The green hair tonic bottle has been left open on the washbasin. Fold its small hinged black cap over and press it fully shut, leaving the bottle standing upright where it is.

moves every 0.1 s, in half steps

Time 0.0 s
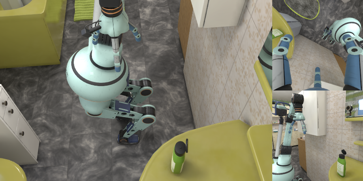C554 R478666411500600500493500600142t500418647i571541647m429541647e480637491

hold
Rt500508503i497498502m503498502
Rt500537510i482492507m517490507
Rt500568507i463482510m536479510
Rt500589489i452477507m546473507
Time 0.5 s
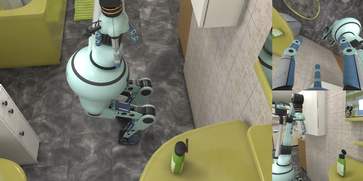C554 R478666411500600500493500600098t500456657i554533654m445532654e480637491

Rt500575476i458479502m541476502
Rt500543479m525485499
Ri491496499m508495499
Rt500505496i498499499m498501500
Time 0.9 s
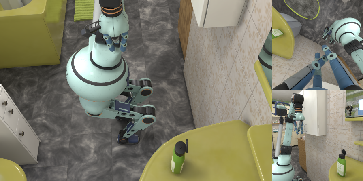C554 R478666411500600500493500600030t500529634i515514656m483509656e480637491

Rt500499500i497496491m506497492
Rt500482510i497494475m506497474
Rt500472514i502497459m504498458
Rt500476510i507501466m493504463
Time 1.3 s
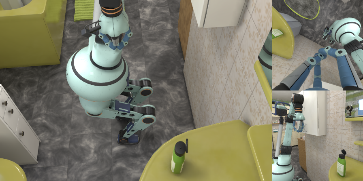C554 R478666411500600500493500600014t500521638i512506633m489504633e480637491

Rt500481508i504504477
Rt500490504i502503493m498503489
Rt500496501i502501496m498502497
Rt500498501
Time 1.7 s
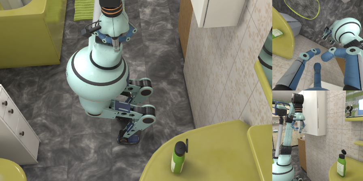C554 R478666411500600500493500600009t500501646i516509611m484509609e480637491

R501502492498498500500
R503504478494496497500
R510510455491490495500
R517516430483484494500
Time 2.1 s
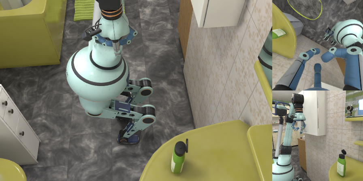C554 R479667406502600496489504599009t500500647i516509609m483510609e480637489

R525522414479482493500
R533524415477482491500
R541526416477480491500
R546526421477480491500
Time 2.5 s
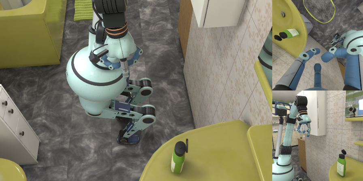C554 R486672388509598481475520595009t500500647i516509609m483510609e480638481

R554528426475480491500
R559528431475482491500
R564530435475482491500
R566532438477480489500
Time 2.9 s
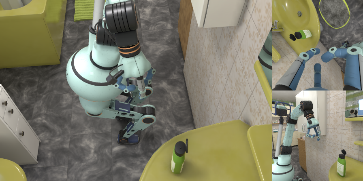C554 R499678371518593467464537585009t500500647i516509609m483510609e481639476

R570530442477480491500
R573532445475480491500
R568530454477482491500
R555524464481486492500
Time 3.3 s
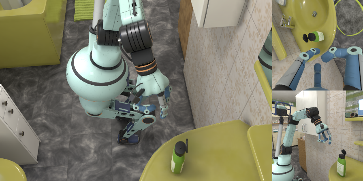C554 R512684360528586457456551574009t500500647i516509609m483510609e483641472

R539516475487490494500
R526510485493492495500
R515506492494496497500
hold
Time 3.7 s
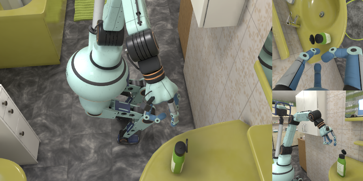C554 R520687355534581452453558566009t500500647i516509609m483510609e484641470

hold
hold
R510502483
R525504463
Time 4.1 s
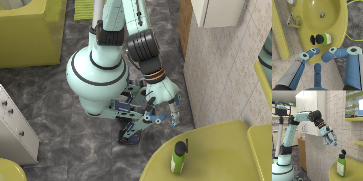C554 R521687354534581452453559566009t500500647i516509609m483510609e485642469

R537508444
R544510441
R545514459
R547518482
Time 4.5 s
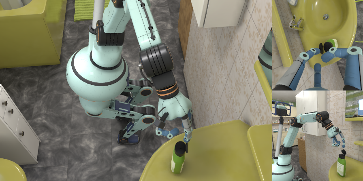C554 R529689344534581452453558566009t500500647i516509609m483510609e488648456

R531524496
R512532499
R492524501
R479510503
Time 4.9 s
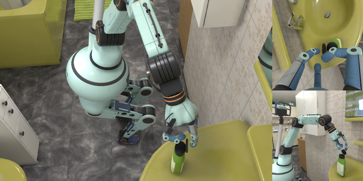C554 R533695342534581452453559566009t500500647i516509609m483510609e489649456

R475502505
R475502503
R478506501
R479508503
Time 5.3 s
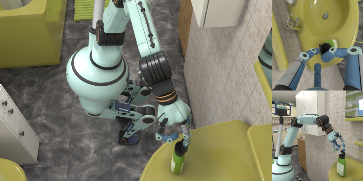C554 R528696343534581452453559566009t500500647i516509609m483510609e488647458

R479510503
R482512502
R490514501
R498516500
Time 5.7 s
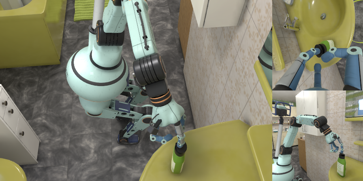C554 R524698344534581452453559566009t500500647i516509609m483510609e487646459

R502516500
R502516500
hold
hold
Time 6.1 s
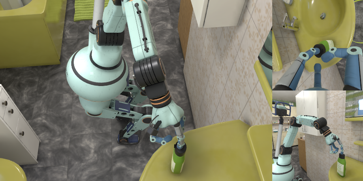C554 R525700344534580451453559565010t500499647i516509609m483510609e487646459

R500508498t500502499
hold
hold
R502498498
R500482500t500503499
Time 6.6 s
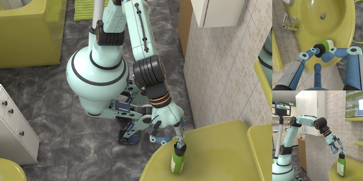C554 R525700344534581452453559565010t500499647i516509609m483510609e487646459

R495456509t500502499
R485436520t500499500
R476420533t500499500
R469412540
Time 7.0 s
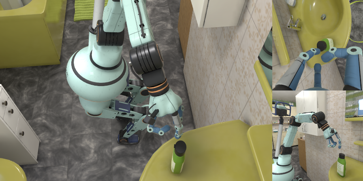C554 R522687348534581452453559566010t500500646i516509609m483510609e485644463

R469422540
R476442533
R488470519
hold
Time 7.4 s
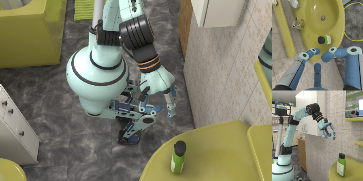C554 R517675355534581452453559566010t500500646i516509609m483510609e483641469

R500500500
hold
hold
hold
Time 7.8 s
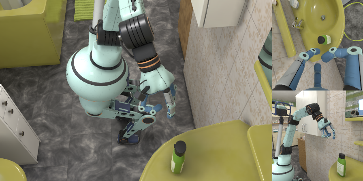C554 R517674355534581452453559566010t500500646i516509609m483510609e483641469

hold
hold
hold
hold
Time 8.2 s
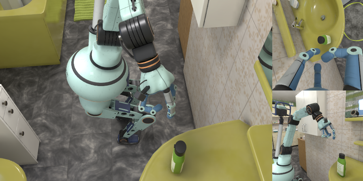C554 R517675355534581452453559566010t500500646i516509609m483510609e483641469

hold
hold
hold
hold
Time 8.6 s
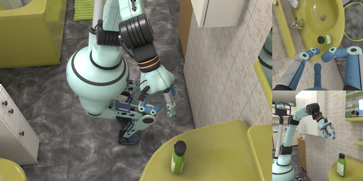C554 R517675355534581452453559566010t500500646i516509609m483510609e483641469

done
